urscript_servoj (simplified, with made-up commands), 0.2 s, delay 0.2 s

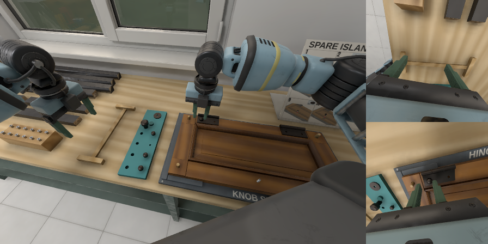R joints 119 40 -87 100 89 -91 88, 531 -192 68, 2 2 -100, -47 -88 -3, 29. L joints 113 33 -73 82 -98 102 101, 594 211 94, 1 0 -100, 82 -58 0, 95. Torso joints 360. Base. Head -17 49. Camera 205 -24 438, 63 -19 -75, -30 -96 0
right: servoj([2.0784, 0.7049, -1.5217, 1.7472, 1.5494, -1.5814, 1.5330])
right: rq_move(189)
left: servoj([1.9793, 0.5825, -1.2785, 1.4304, -1.7118, 1.7744, 1.7711])
left: rq_move(36)
set_torso([0.360])
set_base([0.000, 0.000, 0.0000])
set_head([-0.3002, 0.8495])

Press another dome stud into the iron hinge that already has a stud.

right: servoj([2.1076, 0.4527, -1.5220, 1.6344, 1.5737, -1.6046, 1.6748])
left: servoj([1.9805, 0.5828, -1.2780, 1.4317, -1.7113, 1.7753, 1.7721])
